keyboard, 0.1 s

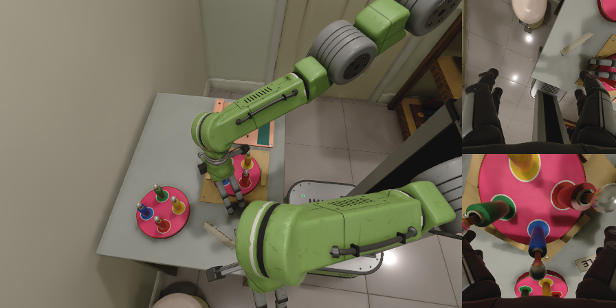R -36 673 308, 1 100 0, 47 0 -88, 126, tips 18 -99 128, 18 102 129, -18 101 129, -18 -102 129. L 49 531 57, 1 100 0, -26 0 96, 126, tips 18 74 147, 18 -74 147, -18 -74 147, -18 74 147. Base. Camera 696, -1 86 51, 100 1 0

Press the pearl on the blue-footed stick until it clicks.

R> a1 f4
